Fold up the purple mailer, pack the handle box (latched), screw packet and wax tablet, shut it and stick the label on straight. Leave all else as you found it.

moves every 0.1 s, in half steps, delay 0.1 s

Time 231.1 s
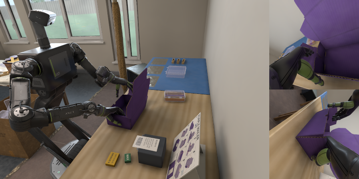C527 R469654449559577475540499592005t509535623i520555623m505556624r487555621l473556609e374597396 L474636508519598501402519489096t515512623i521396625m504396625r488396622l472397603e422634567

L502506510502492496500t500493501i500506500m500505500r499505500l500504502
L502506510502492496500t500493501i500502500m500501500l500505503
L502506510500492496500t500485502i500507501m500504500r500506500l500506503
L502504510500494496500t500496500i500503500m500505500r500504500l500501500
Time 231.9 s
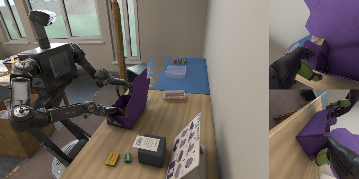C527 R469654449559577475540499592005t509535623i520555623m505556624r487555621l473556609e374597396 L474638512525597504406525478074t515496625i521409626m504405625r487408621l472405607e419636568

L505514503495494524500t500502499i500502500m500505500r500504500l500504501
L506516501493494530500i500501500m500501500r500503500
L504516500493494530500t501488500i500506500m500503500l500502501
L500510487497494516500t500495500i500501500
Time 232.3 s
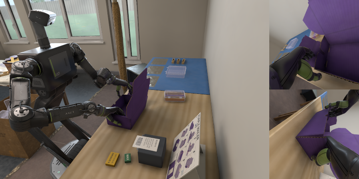C527 R469654449559577475540499592005t509535623i520555623m505556624r487555621l473556609e374597396 L474641513511599502404511473067t515494624i521413626m504411625r487412621l472411609e419636565

L497504472500494504500t500490500i500505500m500505500
L502500472501494498500t499505500i500498500m500501500
L508500477501494498500t500506500m500501500l500501500
L514500484500494500500t503507500
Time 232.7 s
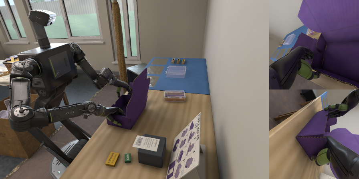C527 R469654449559577475540499592005t509535623i520555623m505556624r487555621l473556609e374597396 L473642509504600501405504468057t513487624i521416626m504415625r487413621l472411609e420635559

L516500490501496498500t504505500i501497499m500499500r500499500l500499500
L510496493502498486500t505502500i500499500
L503492495505502476500t506502500i500498500m500497500r500498500l500498499
L499490497509502471500t507500500m500498500
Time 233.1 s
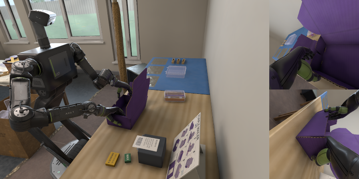C527 R469654449559577475540499592005t509535623i520555623m505556624r487555621l473556609e374597396 L475642506508600502407508465069t511497624i521413625m504414625r487413621l472411609e420635557

L499490497510502469500t507501500i500498500m500497500r500497500l500497499
L499492497507502470500t507499501r500498500l501500500
L500492496506504472500t507502501i500496500m500496500r500496500l500498499
L504496495505510485500l500497499
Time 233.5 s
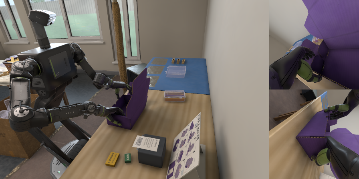C527 R469654449559577475540499592005t509535623i520555623m505556624r487555621l473556609e374597396 L474640506530595508410530468074t513500624i521411626m504411625r487410622l472409608e419636560

L511500496502514496500t507503500i500494500m500494500r500494500l500495498
L515502496499516502500
R497536497 L515502496498516504500t507503501i500494500m500494500r500494500l500495498
L513502495498516504500t507502501
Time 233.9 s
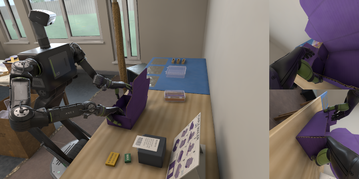C527 R469654449559577475540499592005t509535623i520555623m505556624r487555621l473556609e374598396 L476639505536593507410536478086t514505624i521405626m504405625r487404622l473407608e419636564

Rt507518494 L513504495499516502500t506502500i500495500m500494500r500494500l499492496
L513504495499516502500t505500500
L515502496498516504500t504502499i500495499m500494500r500494500l499494497
L515504496500512504500
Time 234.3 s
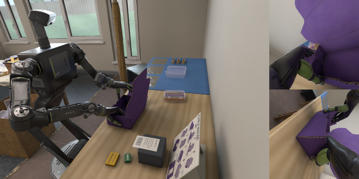C527 R469654449559577475540499592005t509535623i520555623m505556624r487555621l473556609e374598396 L477639504534594502407534489096t517512623i521398625m504399625r487398622l473402605e420635568

L513504495500510504500t502500500i500496499m500495500r500495499l499494496
L513504495498508504500t501500500i500496498m500496499l500496497
L515506496499508502500t501499500e510492511
L515506496501508503500t501502498i500495497m500496497r500496498l500495497
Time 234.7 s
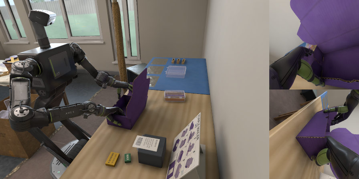C527 R469654449559577475540499592005t509535623i520555623m505556624r487555621l473556609e374598396 L479640503531595499405531497096t518516622i521394624m504393625r487392621l472397603e421635570

L515506496500508504500t502504497i500494496m500494496r500494497l499491494
L517506497500508504500t503504497i500494497r500494497
L516506499501508503500t501498499i500495497m500495497r500495497l500494496
L516506499501508503500t502499499i500495498m500496498r500496497l500496497
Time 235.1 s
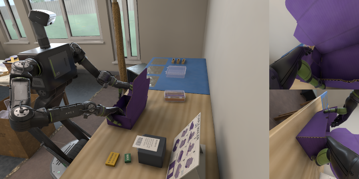C527 R469654449559577475540499592005t509535623i520555623m505556624r487555621l473556609e374598396 L481641502528596497404528504096t519522618i521388620m504387621r487387618l472389598e423633571

L517506497500506504500t501498500i500497498m500497498
hold
L509502500500502500500t500497501
Lt497498501
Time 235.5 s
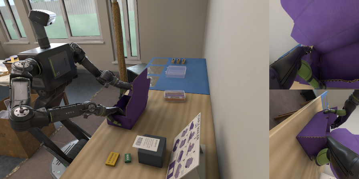C527 R469654449558577475541499591005t509535623i520555623m505556624r487555621l473556609e374598396 L482642501525597496404525509096t520522617i521384618m504383619r487383615l472386595e424632572

Lt496498501
Lt498503499i500497498m500497498r500496497l500497497
L509502500499498502500
L512506499500496504500t497503498
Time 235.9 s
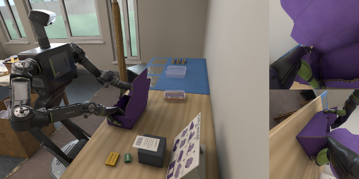C527 R469654449558577475541499591005t509535623i520555623m505556624r487555621l473556609e374598396 L482642501525597496404525509096t518524617i521382617m504381618r487381614l472385594e425632572

L510508498499496506500t495502498
L508508497498496508500t494501498
L508510497498496508500t496501499
L509510500500496509500
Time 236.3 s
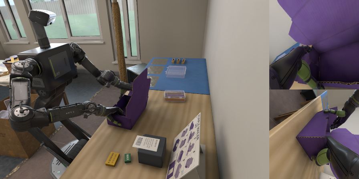C527 R469654449558577475541499591005t509535623i520555623m505556624r487555621l473556609e374598396 L483643500519598496402520507096t513525615i521380616m504380617r487379612l472385594e425632570

hold
R497536497 L508510502t501501499
hold
R497538497 Lt502501500
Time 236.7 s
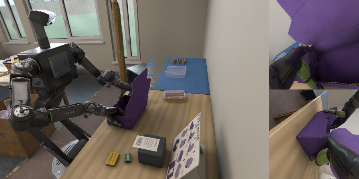C527 R469654449558577475541499591005t509535623i520555624m505556624r487555621l473556609e374598397 L483643500518598496402518506096t512525614i521380616m504378615r487379612l472384594e425632569

Lt503502499m500502502
L505510498500500504500t504501500
L503510493499502506500t504501500m500503502
L502510490t504502499m500503502
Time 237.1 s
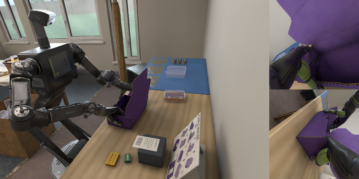C527 R469654449558577474541499591005t509535623i520555623m505556624r487555621l473556609e374598397 L482643500518598496402518506096t512526614i521380616m503378616r487379612l472384593e425632569

L501512489501500507500t505501500
L498512490501494507500t506501500m501505503
L496512489498486508500t506501500
L495514491498484508500t506500500m501507503
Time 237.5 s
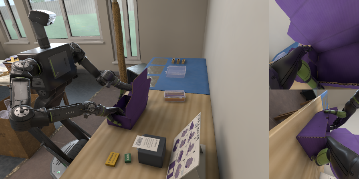C527 R469654449558577474541499591005t509535623i520555623m505556624r487555621l473556609e374598397 L481643498517599496401517504096t514527614i521380616m503376615r487379612l472384593e425632567

L498514495498486508500m501508503
L499514497m501509504
R497536497 L501514498501496507500m501509504
hold
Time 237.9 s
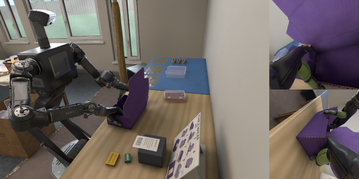C527 R469654449558577474541499591005t509535623i520555623m505556624r487555621l473556609e374598397 L480643498515599495401515496096t516527614i521380616m504377616r487379612l472384593e424633563

Lm500509503
hold
Lt503499500
Lm500508503
